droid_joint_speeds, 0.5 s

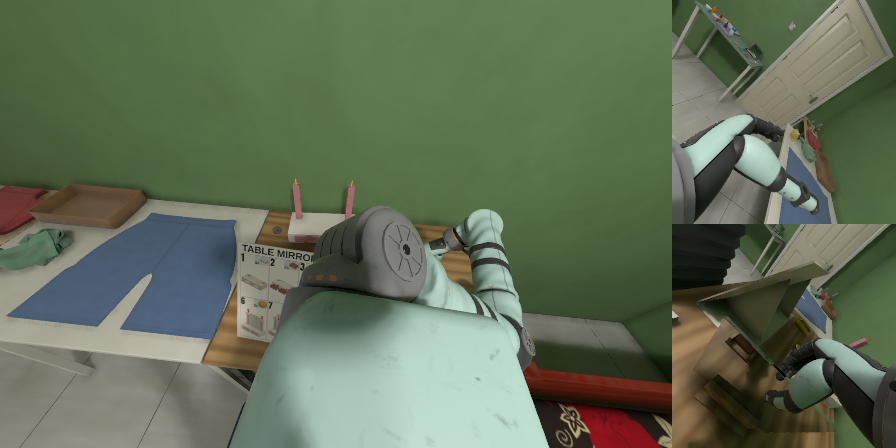R joints -51 4 83 91 132 -124 -52, -186 -516 160, 1 0 -100, 100 8 1, 23, tips 13 21 104, 17 58 105, 4 57 105. L joints -1 23 -17 141 26 -55 131, 405 109 363, 48 -88 1, -84 -46 29, 81, tips 13 10 103, 18 -89 104, 3 -89 105. Torso joints 329. Base. Head -80 45. Camera 27 -81 722, 9 -70 -71, -98 -17 4

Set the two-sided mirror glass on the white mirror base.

[0.00, 0.00, 0.00, 0.00, 0.00, 0.00, 0.00, 0.89, 0.000, 0.008, 0.000, 0.000, -0.012, 0.000, 0.000, -0.012, 0.000, 0.00, 0.00, 0.00, 0.00, 0.00, 0.00, 0.00, 0.00, 0.000, 0.000, 0.000, 0.000, 0.000, 0.000, 0.000, 0.000, 0.000, 0.000, 0.000, 0.000, 0.000, 0.00, 0.00]
